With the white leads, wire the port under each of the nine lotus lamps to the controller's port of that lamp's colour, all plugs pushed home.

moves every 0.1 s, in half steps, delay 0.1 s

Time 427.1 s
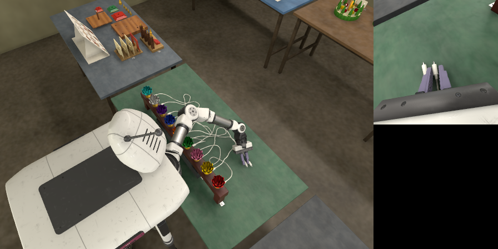C555 R577863424522571433405500469011e490771452

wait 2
R500496500
R498484499500502500500
R496466500501508498500e503476499
R490454501501514498500e501470498
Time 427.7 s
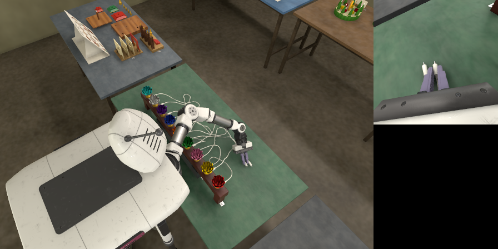C555 R576861424521571433405500470010e490770452

R486448501501524498500e505468496
R478444502499532497500e506468494
R469436503499536497500
R459430504501536498500
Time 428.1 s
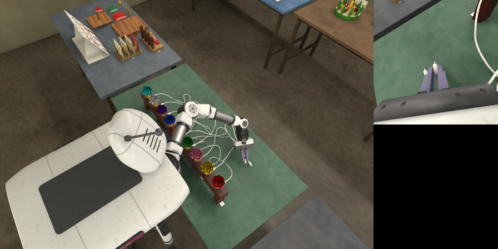C555 R572849424509571430401502489010e490761451

R449434506501536498500
R443446507500538500500
R438462509500538500500
R433474508500538500500e488474498
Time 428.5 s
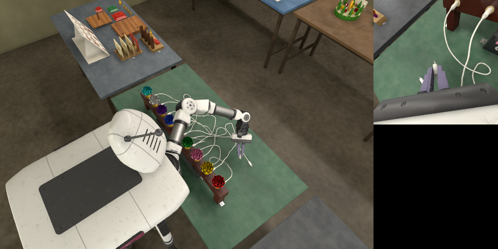C555 R563837425493571430401503513010e488755451

R429488508499536502500e488476498
R426502509501536503500e486488501
R427516507501538503500e479514509
R432526507501538503500e480528512
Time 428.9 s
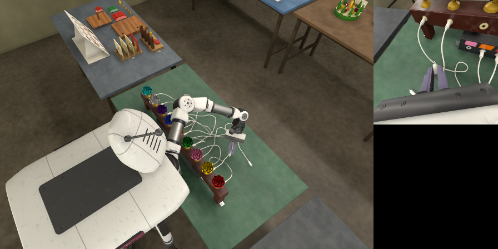C555 R548834427474571435408503539010e484751451

R434538504501536503500e486522508
R435546502501536503500e495514504
R441550499502536501500e503512502
R451550498502534501500
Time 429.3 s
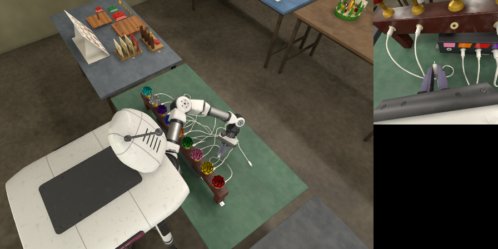C555 R531843428454571446425501566010e481756452

R461546496502532501500
R468542496502528501500
R477536496502518501500
R482530495500510500500
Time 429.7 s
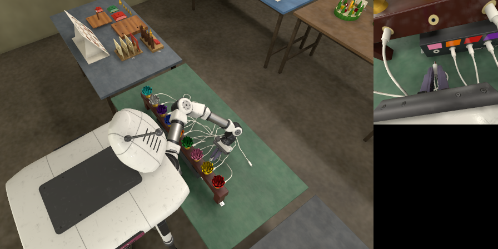C555 R524851427444571457440500580010e483759453

R489520496
R493512496e491516504
R497508498e488518505
Re488518505
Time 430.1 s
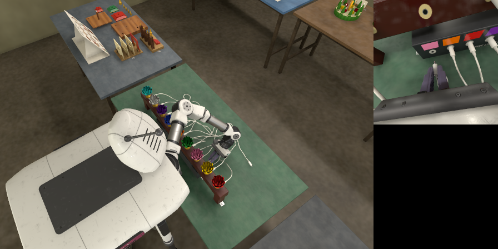C555 R521856426442571460443500582010e482762453

hold
hold
hold
R494500494
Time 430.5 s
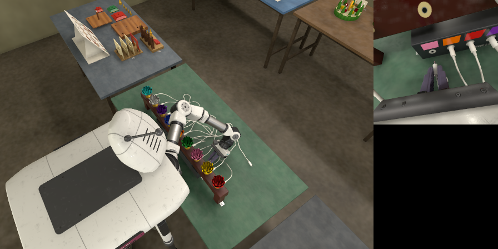C555 R521857426442571460443500582010e481764454

R487498490
R484496491501502498500
R484496491
R485496489
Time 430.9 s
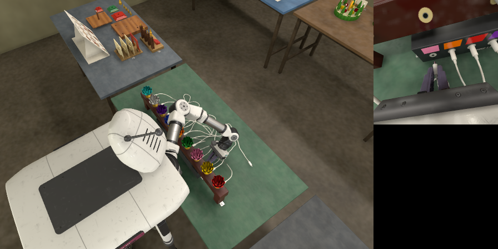C555 R518856423442571461444500583010e478763454

R487498490
R488500493
R488500493
R489500491
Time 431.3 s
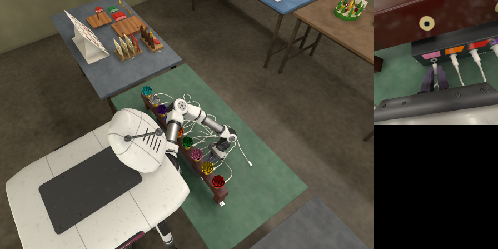C555 R515856422442571460444500583011e476762454

R488500493
R486500492
R483500490
R480500486
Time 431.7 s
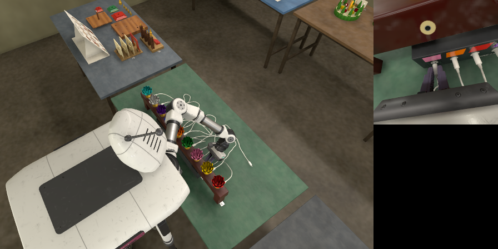C555 R514856421443573461444500583010e475761454

R477500485
R477500485
R475500484
R473500483496500507500
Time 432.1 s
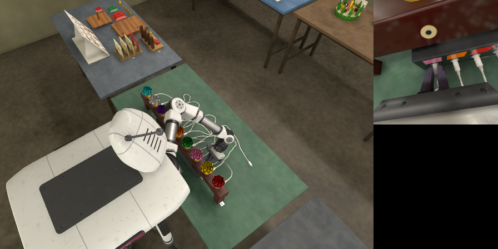C555 R513856420444574462444500583011e473760454

R476500486
R484502491
R493502496
R500502500
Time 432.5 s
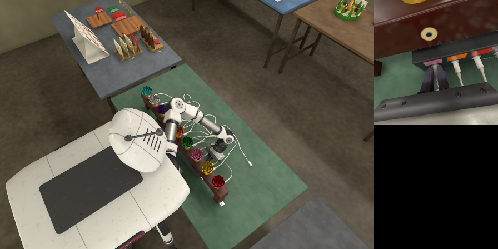C555 R512856420444573461444500583010e473760454

R504502505
R506500506
R506500506
R508500507
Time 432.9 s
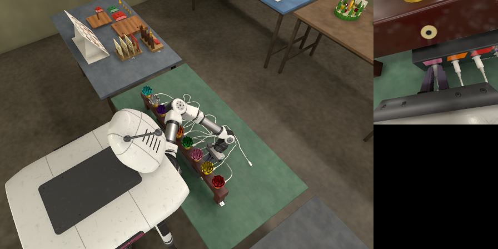C555 R512856420442571460443500583010e475762454

hold
hold
R500500500500500500500
hold
hold
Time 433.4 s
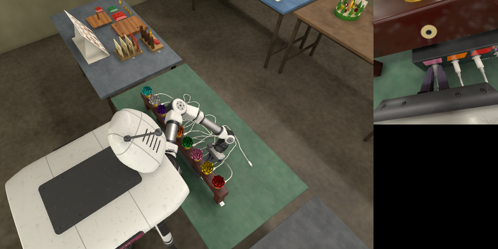C555 R512856420441570460444500583010e475762455

hold
R500500500
hold
hold
hold
R500500500500500500518
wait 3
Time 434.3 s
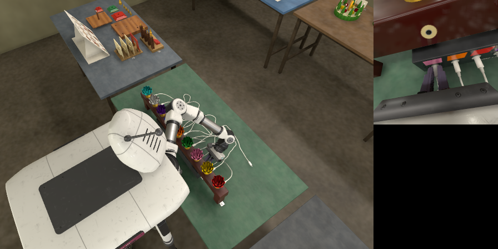C555 R512856420441570460444500583020e475762455

hold
hold
R502498501
R510492506501500498500
R522484514501498498500
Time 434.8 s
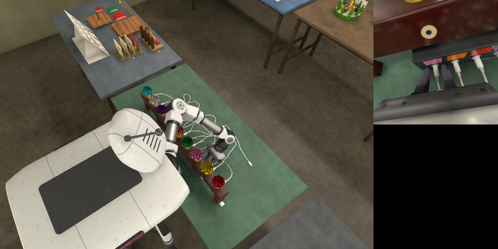C555 R513855420441570460444500583028e475762454

R527472517501494498500
R531462518501488498500
R538452519501478498500
R546444521501468498500
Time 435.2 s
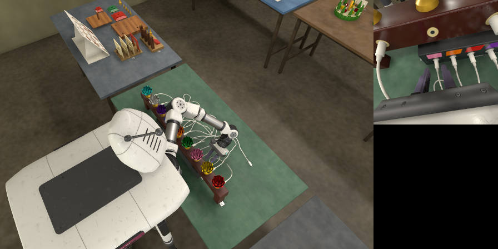C555 R519849424445572457438500579028e475760454

R554434523501464498500
R560428524501462498500e498470495
R566426526499462497500e504470493
R570428526497462498500e506480494
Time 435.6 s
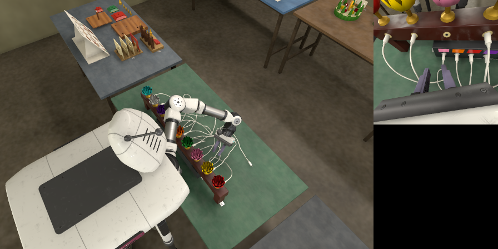C555 R531834429460573444419501559028e474754453

R570434526497462498500e507486495
R570444523497462496500e509488496
R572452520497462496500e512490495
R573460521497460496500
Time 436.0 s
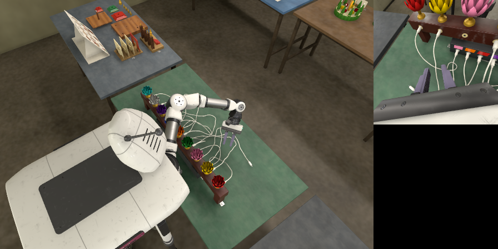C555 R546821435479572434406504534028e476750452

R579472519499460497500
R582490517499462497500
R578518512500462500500
R570546507500462500500e522524501
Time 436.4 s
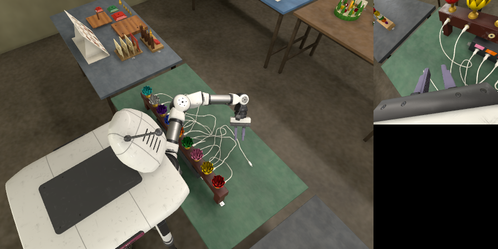C555 R563816439500572431400505505028e480751452

R559574501499460502500
R549588498499460502500
R536590497498462503500
R525582496497464505500
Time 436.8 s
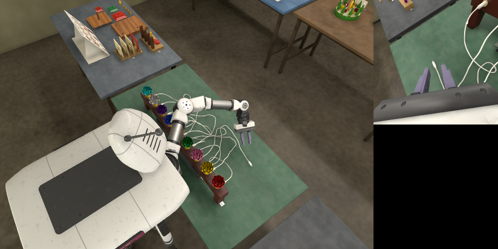C555 R576834439521572433404503473028e484761453

R519574495498470503500e495530504
R515564494499476502500e501522503
R508552493499486502500
R504540493500494500500
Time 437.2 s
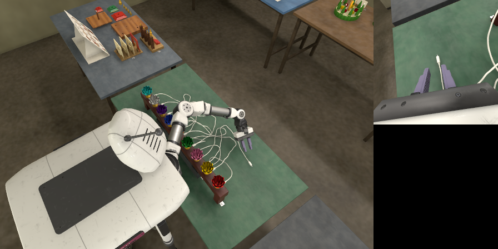C555 R579847438530571436410500457028e484766453

R503526495502498501500
R502516497502498501500
R501508498
R500504500
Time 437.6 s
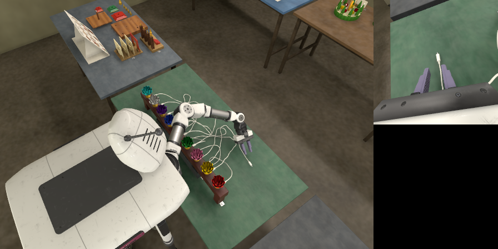C555 R580852437531572437411500455028e485769453

hold
hold
R499500497
R499504493
R502508485
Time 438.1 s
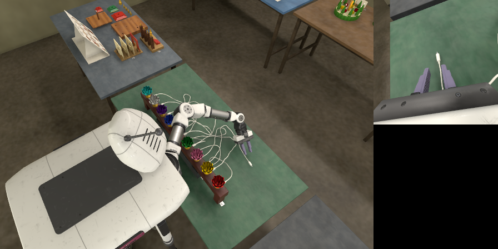C555 R580852437531572437411500455028e485769453

R505516471498502499500
R508522461
R510526462
R510528466498502499500
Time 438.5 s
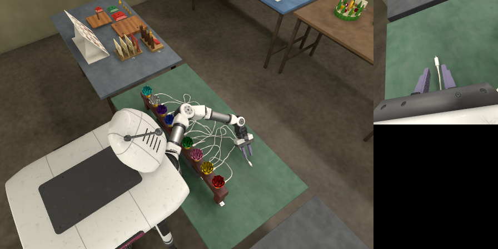C555 R581856431531571437410500456028e486772453

R508526474
R507522483500500500500
R506518490
R504514493
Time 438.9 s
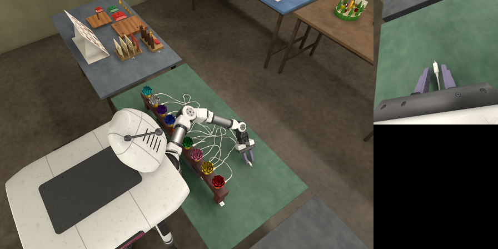C555 R583861426530571436410500457028e488776452

R501508498
R500504500
R500504500500500500472
hold
hold
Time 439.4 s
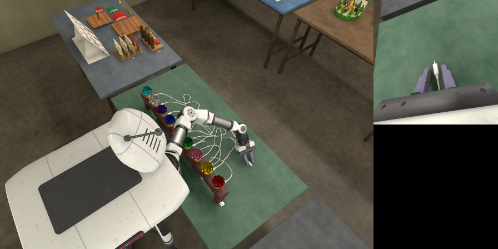C555 R583863425531570436410500457028e489776452

hold
hold
hold
hold
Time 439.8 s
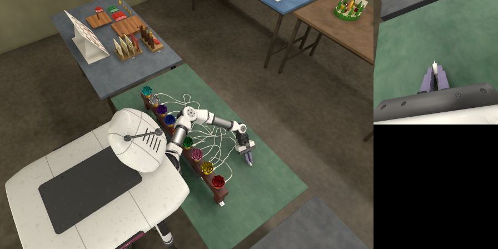C555 R584863425531570436410500457011e489776452

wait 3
R498494499
R497484498500502500500
R494468499498508499500
R488456498497514498500e496480503
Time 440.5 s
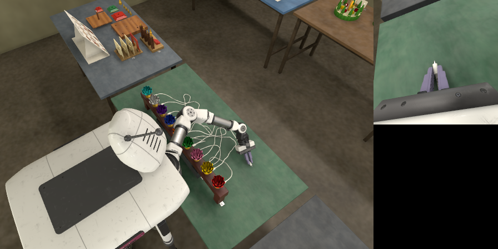C555 R583861425530570436410500457010e488775453

R480446498494522494500
R473440499494530494500
R463434500494534494500
R453430501496536495500e488464500
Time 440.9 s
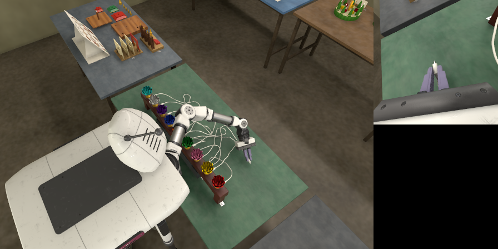C555 R579850425522567429404502472010e487772453

R446434502496536495500
R442442502497538498500
R439452502498538499500
R436460503501538498500
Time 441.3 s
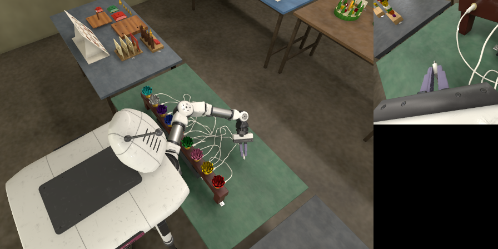C555 R568836425505565424400505498010e484765453

R434466504501536498500
R431472505501536498500e487472499
R431482505503538499500
R434488504503538502500
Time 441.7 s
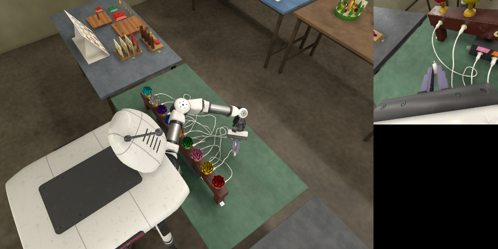C555 R554829425485566426403506525010e480759453

R434494504504536500500
R432500503505536498500
R428508501506536497500e476476498
R431514500509536496500
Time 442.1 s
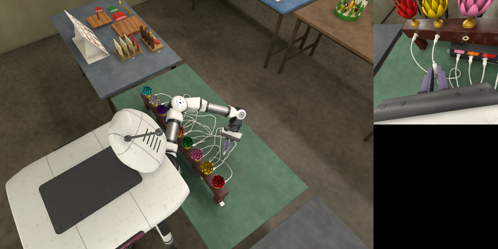C555 R539827426466568435414506551010e476755453

R439514502508534498500
R451512505506534501500
R459510507504532505500
R465510505504528505500
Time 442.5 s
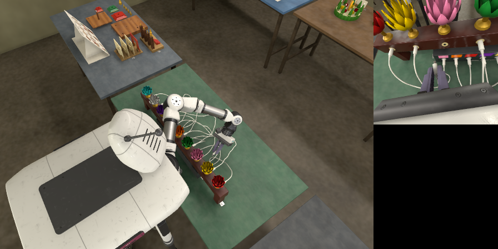C555 R525830426450572451432503574010e472751453

R469512501503520504500
R473512499501514503500
R480512498502508501500e498494499
R486510497
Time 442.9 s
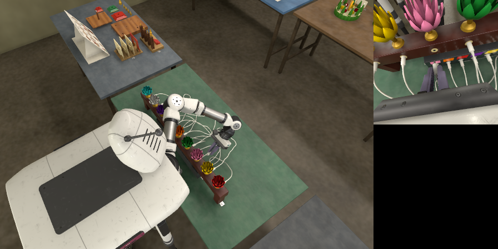C555 R519832426442571459443500582010e472751453

R493506496
hold
hold
hold
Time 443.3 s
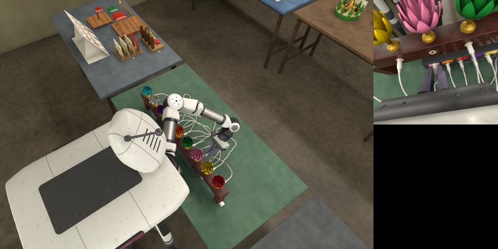C555 R517834426442571461444500583010e472750452

R496498495
R489498491499502502500
R484498491
R486498492
R487498490
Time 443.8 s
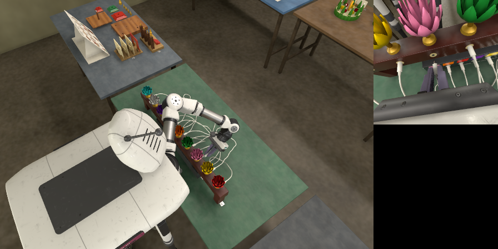C555 R515833424441571461444500583010e471750452

R487498490
R488498493
R488500493
R488500493
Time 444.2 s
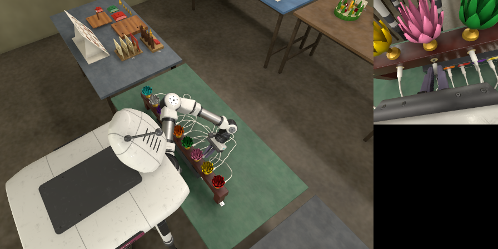C555 R512833423441571461444500583010e468749452

R489500491
R485500489
R482500487
R480500486
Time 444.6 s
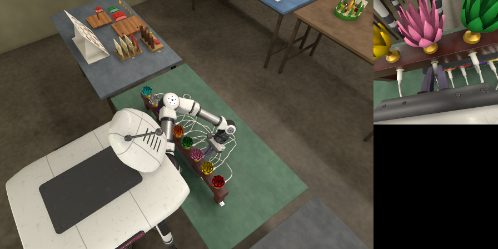C555 R511833422442571461444500583010e466748452

R480500486
R477502485
R471502482
hold
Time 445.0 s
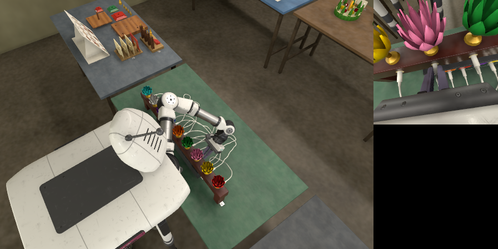C555 R510833421443573462444500583011e465747452

hold
R484502488e504500500
R490502494
R497502498
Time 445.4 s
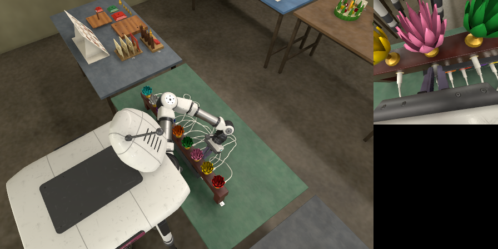C555 R509833420443573462444500583010e464747452

R502500501
R505500503
hold
R504500505
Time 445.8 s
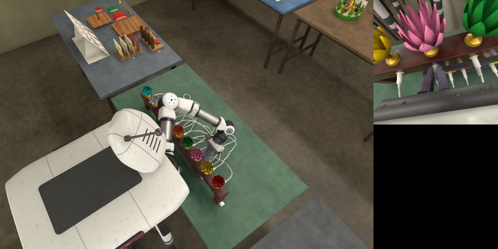C555 R509833420441571461444500583010e466748452

hold
hold
R500500500500500500500
hold
hold
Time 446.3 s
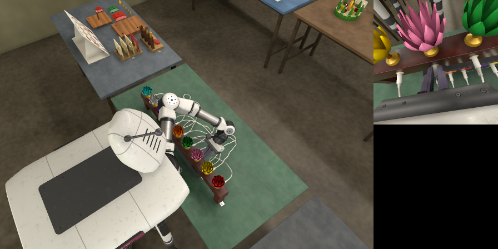C555 R509833420441570460444500583010e466748452

hold
R502500501500500500518
hold
hold
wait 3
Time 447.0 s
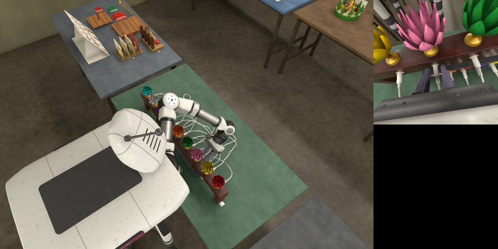C555 R509833421441570460444500583028e466748452

R502498501
R509494505501500498500
R516486512
R527474517
R539462524502502497500
